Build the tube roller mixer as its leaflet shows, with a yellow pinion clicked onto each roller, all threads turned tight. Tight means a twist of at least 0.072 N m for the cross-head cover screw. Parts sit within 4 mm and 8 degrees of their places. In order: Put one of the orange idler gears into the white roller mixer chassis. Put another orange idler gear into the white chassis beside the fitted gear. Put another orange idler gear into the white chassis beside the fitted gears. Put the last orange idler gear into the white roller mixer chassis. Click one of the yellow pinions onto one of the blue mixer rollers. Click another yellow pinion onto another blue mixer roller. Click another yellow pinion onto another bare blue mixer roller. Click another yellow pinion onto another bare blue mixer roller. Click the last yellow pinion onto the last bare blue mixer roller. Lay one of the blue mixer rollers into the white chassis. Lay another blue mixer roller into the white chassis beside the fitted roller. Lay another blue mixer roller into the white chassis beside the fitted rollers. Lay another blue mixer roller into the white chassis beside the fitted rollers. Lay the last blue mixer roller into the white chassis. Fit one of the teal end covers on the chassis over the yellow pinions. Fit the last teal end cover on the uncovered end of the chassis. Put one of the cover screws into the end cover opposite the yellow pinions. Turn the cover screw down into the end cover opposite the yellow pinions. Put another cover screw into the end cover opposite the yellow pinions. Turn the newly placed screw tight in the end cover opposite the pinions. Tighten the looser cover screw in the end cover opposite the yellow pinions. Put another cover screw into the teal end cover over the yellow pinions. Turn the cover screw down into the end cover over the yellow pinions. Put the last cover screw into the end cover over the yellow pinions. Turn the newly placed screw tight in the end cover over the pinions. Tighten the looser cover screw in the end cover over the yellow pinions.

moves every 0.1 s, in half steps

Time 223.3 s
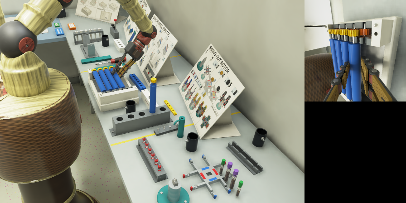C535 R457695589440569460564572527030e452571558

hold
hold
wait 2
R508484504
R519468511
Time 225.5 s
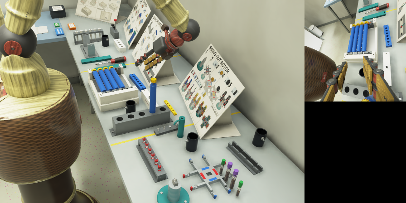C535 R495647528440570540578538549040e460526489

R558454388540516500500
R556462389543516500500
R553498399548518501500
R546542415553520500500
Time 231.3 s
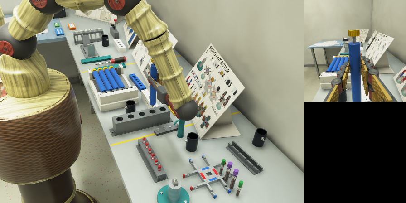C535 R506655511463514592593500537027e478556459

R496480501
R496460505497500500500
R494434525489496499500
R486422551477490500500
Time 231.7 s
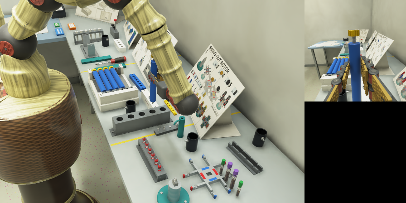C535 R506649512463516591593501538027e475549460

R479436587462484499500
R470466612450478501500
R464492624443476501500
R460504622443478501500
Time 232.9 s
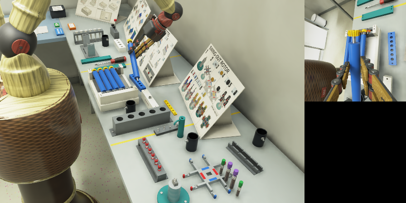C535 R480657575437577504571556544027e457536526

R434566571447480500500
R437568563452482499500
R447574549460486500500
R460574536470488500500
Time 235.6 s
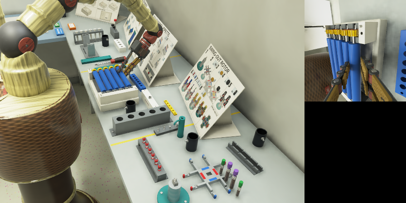C535 R464694592439569461564572527027e455576559

hold
hold
hold
hold
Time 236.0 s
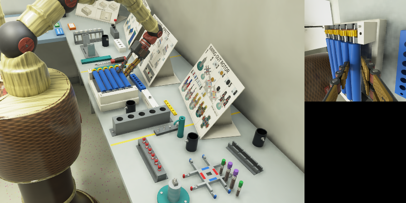C535 R464695592439569461564572526031e455576559

hold
hold
R510484503
R520468510
R524440515502500499500
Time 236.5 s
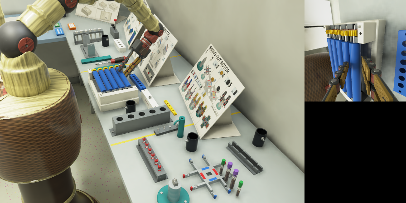C535 R466692593439569460564572526034e456576559

R517420512502498499521
R499404518509486498500
R478408527516472495500
R460436543525458493500
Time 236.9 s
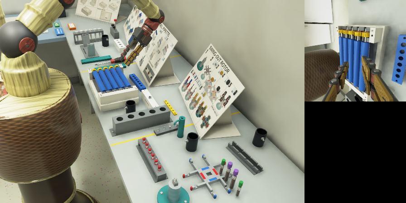C535 R468678597442571460563570533034e451564558

R452468552531448491500
R450496556532444493500
R452500559535442493500
R453504557535442493500
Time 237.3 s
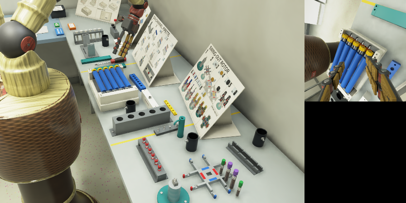C535 R458673609463584459546554570055e438555562

R451502555536442490500
R449504555536444490500
R449502559537444492500
R451504558537444492500
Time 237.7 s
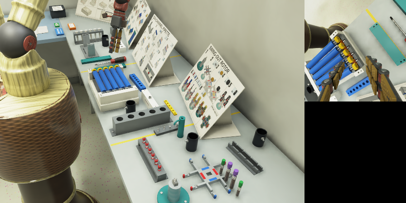C535 R448675621483594470515532593055e424547563

R451506558537444492500
R450516556534444492500
R453528557534446492500
R460550546528456494500
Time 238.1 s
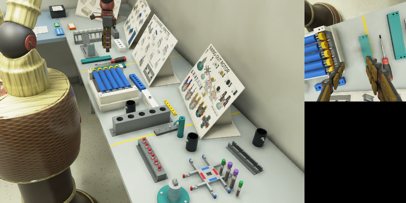C535 R438679633497599489478510597055e414542563

R470568533522466496500
R482576516513480497500
R492568506
R499548498
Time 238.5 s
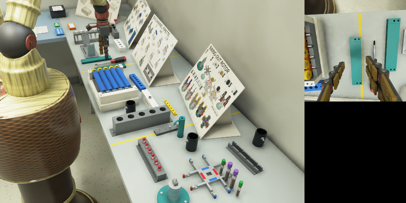C535 R434691639501600499462501593055e412549567

R500528497503500500500
R500510497
hold
hold
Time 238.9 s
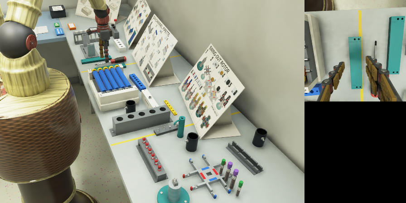C535 R434697639500600500462500593055e413551568

R498508497
R496522498
R495540496
R496550498
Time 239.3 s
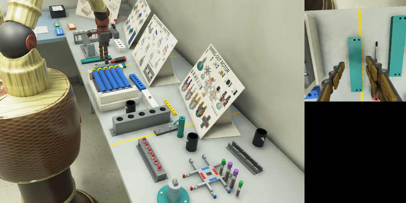C535 R434701639500600500462500593055e413555569

R498552497
R498542497
R498526497
R498514497
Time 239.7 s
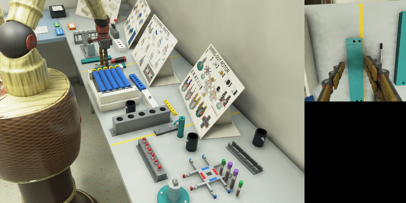C535 R433711639500600500462500593055e414561572

R499504498
hold
hold
R500496497500500500477
hold
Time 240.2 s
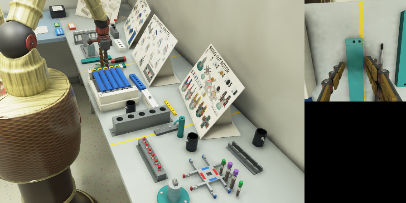C535 R433712639500600500462500593055e414562572

hold
hold
hold
hold
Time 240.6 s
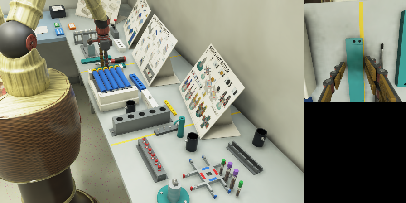C535 R434712639500600500462500593047e414562572

hold
hold
hold
hold
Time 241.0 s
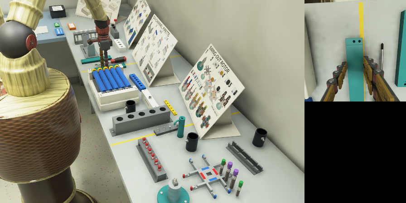C535 R434712639500600500462500593040e414562572

hold
hold
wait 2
R499480498
R499462498
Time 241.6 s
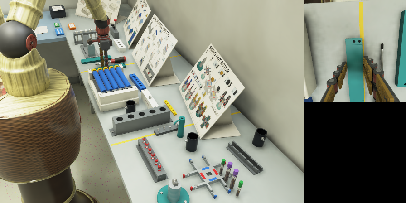C535 R433712639500600500462500593040e414562572

R499438498
R498422497
R498398497
R498380494
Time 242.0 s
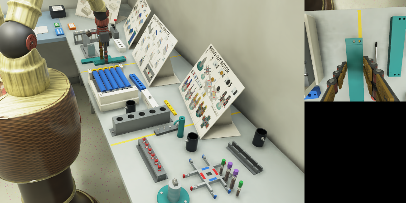C535 R433697639500600500462500593040e412551568

R501374479
R502384453
R507418417
R508456386
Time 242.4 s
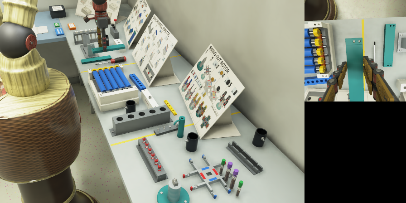C535 R434675631501600501462499593040e410534556

R509486367
R507494368
R508500376
R505508388
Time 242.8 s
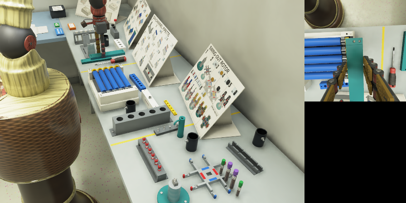C535 R436674605500600501462499593040e411523542

R506524415
R502536443
R501536472
R500524490
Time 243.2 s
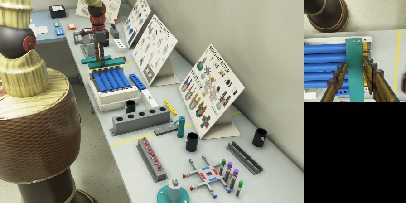C535 R436681593500600500462500593040e413524539

R499510498
hold
hold
hold
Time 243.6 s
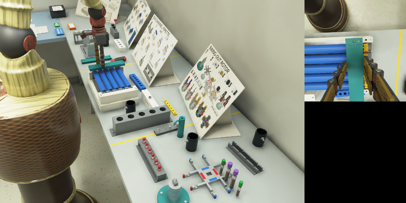C535 R436682593500600500462500593040e413525540

hold
R494498509
R489500521
R484502532
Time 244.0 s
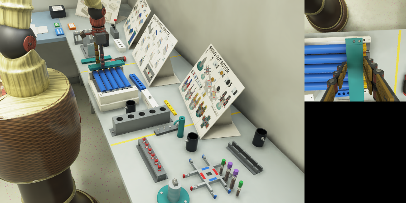C535 R436683594500600500462500593040e413525542

R484506535
R488510527501500502500
R493516513
R498516501
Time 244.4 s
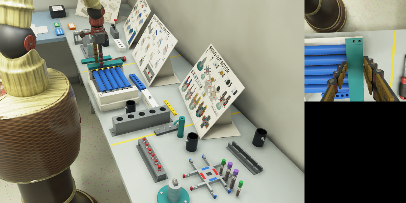C535 R433686601500600500462500593040e412529546

R499514498
R499510496
R498508497500500500513
hold
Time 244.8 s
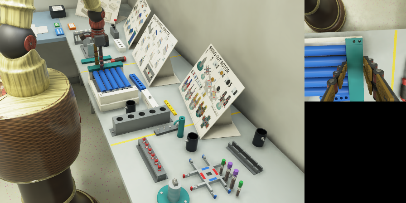C535 R433689601499600500462500593040e413531547

hold
hold
hold
hold
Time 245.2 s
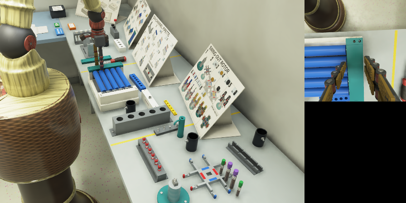C535 R433689601499600500462500593050e413531548

hold
hold
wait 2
R500480497
R498460501500500500503
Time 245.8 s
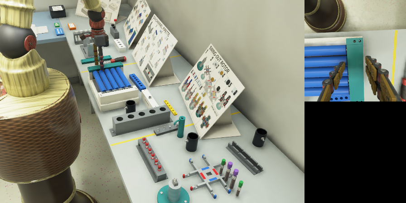C535 R433687601499600500462500593053e413530547

R487438520
R473436543
R457452578
R443478604
